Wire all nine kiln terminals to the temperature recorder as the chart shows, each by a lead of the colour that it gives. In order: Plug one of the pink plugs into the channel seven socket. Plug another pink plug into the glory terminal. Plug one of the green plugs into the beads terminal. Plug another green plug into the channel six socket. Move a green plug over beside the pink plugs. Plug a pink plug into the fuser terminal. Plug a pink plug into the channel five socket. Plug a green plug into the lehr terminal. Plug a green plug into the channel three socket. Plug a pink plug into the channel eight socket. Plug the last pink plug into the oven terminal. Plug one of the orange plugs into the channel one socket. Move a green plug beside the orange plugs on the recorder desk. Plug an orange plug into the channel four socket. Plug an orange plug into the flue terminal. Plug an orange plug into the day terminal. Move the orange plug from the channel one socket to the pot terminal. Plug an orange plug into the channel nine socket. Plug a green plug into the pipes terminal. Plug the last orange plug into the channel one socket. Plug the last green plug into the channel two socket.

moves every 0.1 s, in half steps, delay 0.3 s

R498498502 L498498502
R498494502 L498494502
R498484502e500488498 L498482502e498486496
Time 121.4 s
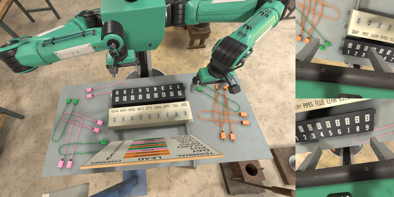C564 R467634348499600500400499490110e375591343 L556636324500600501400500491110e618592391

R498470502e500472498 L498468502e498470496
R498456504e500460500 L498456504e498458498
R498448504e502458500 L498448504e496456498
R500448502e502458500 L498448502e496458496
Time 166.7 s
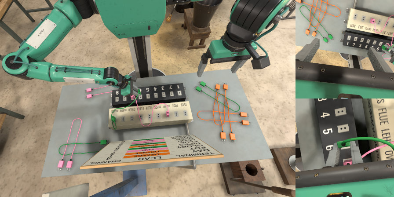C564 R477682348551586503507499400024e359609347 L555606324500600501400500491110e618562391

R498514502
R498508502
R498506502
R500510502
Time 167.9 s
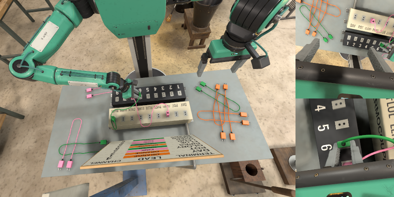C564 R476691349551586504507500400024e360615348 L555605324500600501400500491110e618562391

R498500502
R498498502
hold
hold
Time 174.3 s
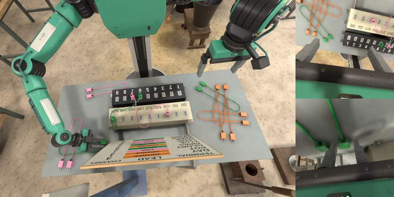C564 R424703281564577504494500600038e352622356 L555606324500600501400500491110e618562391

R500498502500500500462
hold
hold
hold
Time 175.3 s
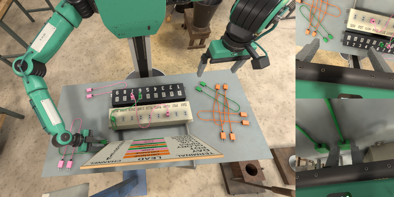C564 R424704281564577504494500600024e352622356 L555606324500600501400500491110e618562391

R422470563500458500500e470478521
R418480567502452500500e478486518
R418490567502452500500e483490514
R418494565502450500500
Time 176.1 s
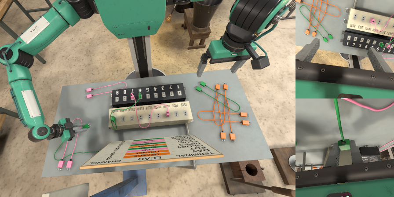C564 R396692302554577534446500584024e339613366 L555606324500600501400500491110e618562391

R418502561500450502500e487486513
R414504563502450500500
R414510563502452500500
R416520561502458502500
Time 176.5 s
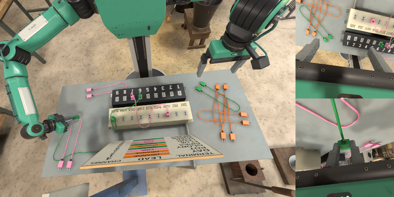C564 R381692314540577550421500562024e335612370 L555606324500600501400500491110e618562391

R427530552500466502500
R446536539500474500500
R470534523500486500500
R487530511500494502500
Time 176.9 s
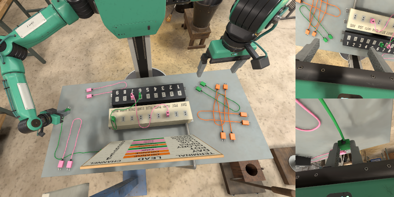C564 R360695328517577562404500526024e330610376 L555606324500600501400500491110e618562391

R498516504
R500504502500500500500
hold
hold
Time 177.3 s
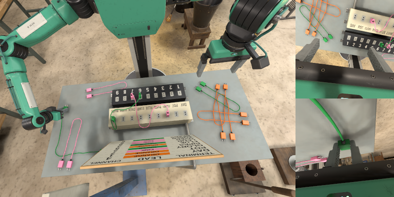C564 R352703334508577563401500514024e329612378 L555605324500600501400500491110e618562391

R502498502500500500514
hold
hold
hold
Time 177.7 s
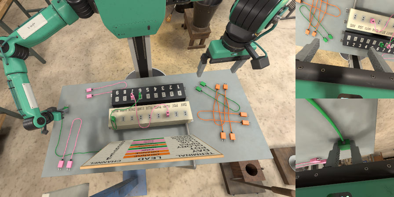C564 R351704334509577563401500514024e330612377 L555605324500600501400500491110e618562391

R500494500
R499474488500498500500
R498456474500490502500e510484479
R498458474502472500500e519484466
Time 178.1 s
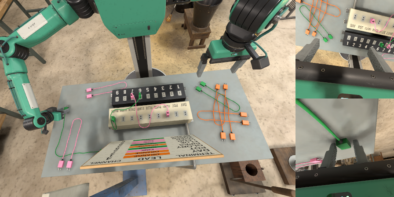C564 R352704334509577563401500514038e330612377 L555605324500600501400500491110e618562391

R498466478506456501500
R498472480508448501500
R498476480506446503500
R498480480506446503500
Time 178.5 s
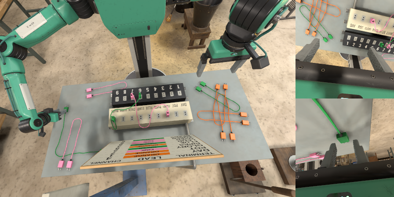C564 R351697329502576564400500503038e331609374 L555605324500600501400500491110e618562391

R500482478506446503500
R502484476506446503500
R504486474506446505500e520488474
R504488474506448505500e518486478
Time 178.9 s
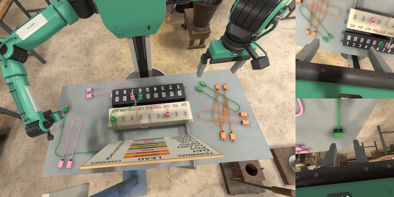C564 R350692324474573563407499463038e336608368 L555606324500600501400500491110e618562391

R504488474504448504500e514490483
R504490474503448506500e513492485
R507492472503448506500e513492485
R508492473504446504500e509488489
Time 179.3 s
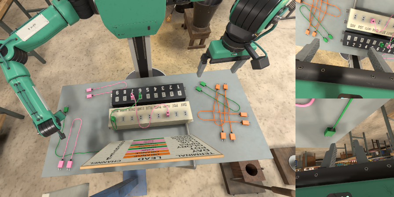C564 R351689318449570550430500429038e339606363 L555606324500600501400500491110e618562391

R509492471502446504500e507488491
R509492469501448506500
R509494469499448506500
R511494469499446506500
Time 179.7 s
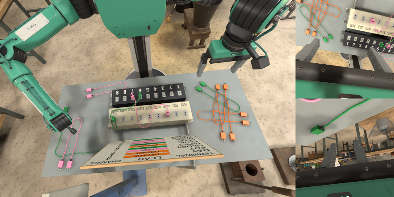C564 R352688312430566527465500406038e341603361 L555606324500600501400500491110e618562391

R513494469499446506500
R515494467499448506500
R515494465497446506500
R517494465497446506500e487500515
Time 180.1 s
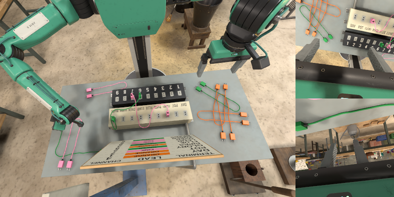C564 R354687304422563496505500400038e340600361 L555606324500600501400500491110e618562391

R517494465497446506500e482502520
R519494464495448506500e480504524
R521494464496448504500e477510530
R526494462496446504500e477506530
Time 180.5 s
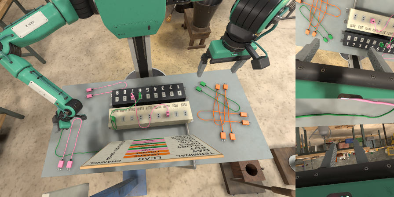C564 R358686296428559464545500411038e338599364 L555606324500600501400500491110e618562391

R526496458496446504500e482500524
R530494455494446503500e482508526
R533494451494446501500e484510525
R537494441494446501500
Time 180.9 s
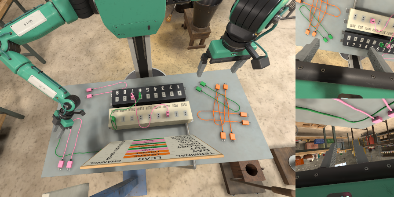C564 R363685288447555436577501436038e333600370 L555606324500600501400500491110e618562391

R545494430494448501500
R547506420496458500500
R546518418496470500500
R528532436498484500500
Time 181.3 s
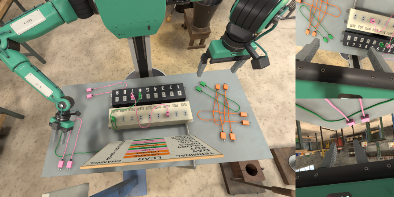C564 R370684276476551417596501473038e330601375 L555605324500600501400500491110e618562391

R510542461500494498500
R502526482
R500506496
hold
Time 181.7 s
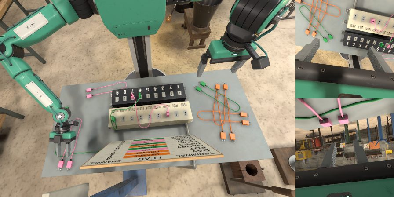C564 R379688259496549413600501497038e336605367 L555606323500600501400500491110e618562391

hold
R501516488
R502532478502502500500
R502536476
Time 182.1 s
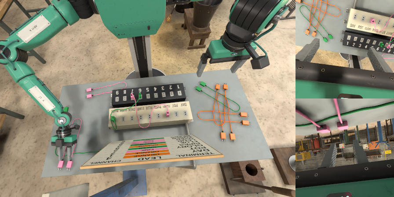C564 R380692257497549413600500497038e338607365 L555605324500600501400500491110e618562391

R502534482
R499528488
R499520494
R498510496
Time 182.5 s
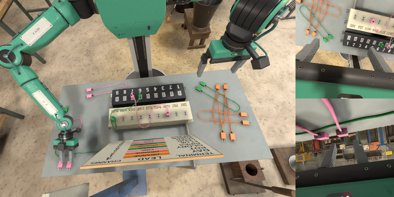C564 R380697253497550413600500496038e342611361 L555606324500600501400500491110e618562391

R500504498
hold
hold
R500498502500500500462
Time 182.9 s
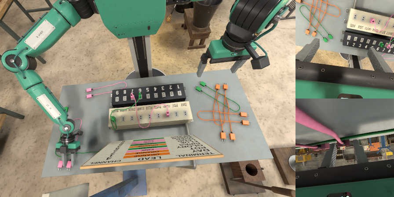C564 R380703250496550413600500496038e345615359 L555605324500600501400500491110e618562391

hold
hold
hold
hold
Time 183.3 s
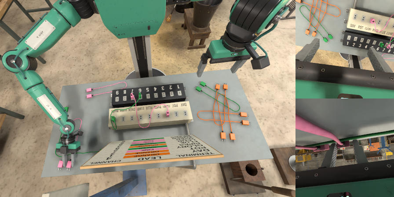C564 R380704250497550413600500496026e345615359 L555606324500600501400500491110e618562391

hold
R500468502e499474494
R502434502504504498500e490446495
R502408504514514497500e495418488
R503396510524524498500e499410488
R507390517531530495500e498424496 Le498502496
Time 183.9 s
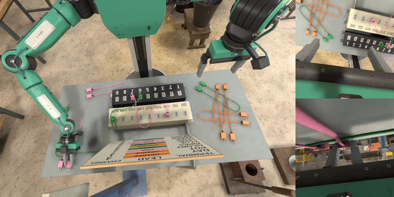C564 R380701250497550413600500496024e345613359 L555606324500600501400500491110e618562391

R516396524535532491500e505434494 Le498502496
R525404530537534489500
R537412537537534487500
R550424547538536483500
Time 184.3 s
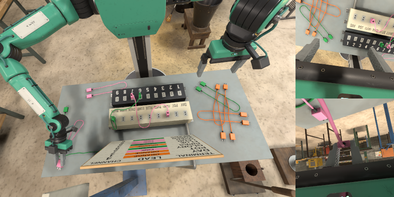C564 R380680252485563424598499480024e342595359 L555606324500600501400500491110e618562391

R559438556538536481500
R569452560536536479500
R573466563532538477500
R575476563530538475500e530486479
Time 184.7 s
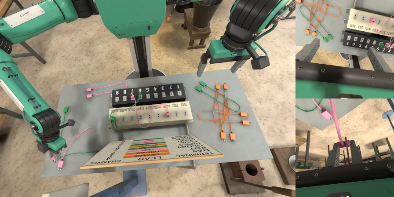C564 R387661260476583449589499455024e346583356 L555606324500600501400500491110e618562391

R579482563531536473500
R583486564529536468500
R583492564525536466500
R582496566523536466500e505512494
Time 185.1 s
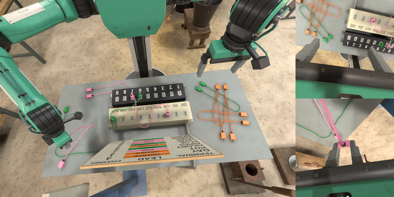C564 R403653273481596478574499432024e351578352 L555606324500600501400500491110e618562391

R586500566521536466500
R591502564517536463500
R595508565515536463500
R595518565513534463500e492528503
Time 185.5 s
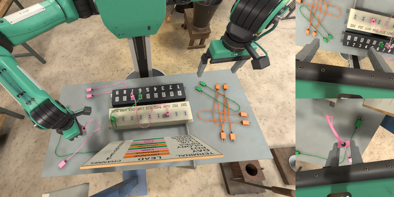C564 R421651287502600500552499415024e353579351 L555606324500600501400500491110e618562391

R593530565509534463500
R578554551507532466500
R557574537505526470500
R532576521502516480500
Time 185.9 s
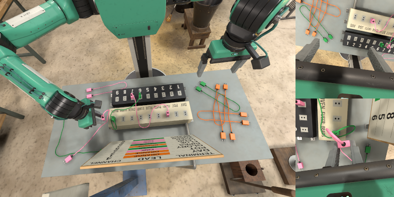C564 R441653301529595507527499404024e351585352 L555606324500600501400500491110e618563391

R511562509501508490500e506536497
R504536504e504516496
R500512504
hold
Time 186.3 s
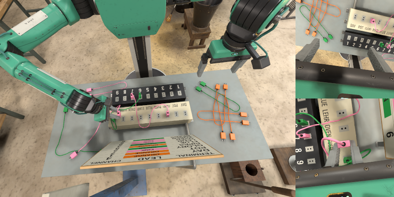C564 R454667309549587503509499400024e349595353 L555606324500600501400500491110e618563391

R500496502
hold
R500508502
R498524502502498500500
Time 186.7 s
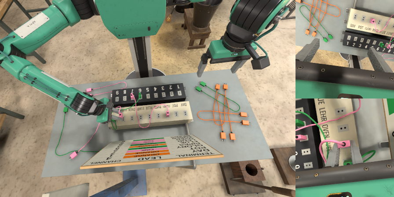C564 R455672309550586503507499400024e349597353 L555605324500600501400500491110e618563391

R498528502
R500518502
R500508502
R500506504
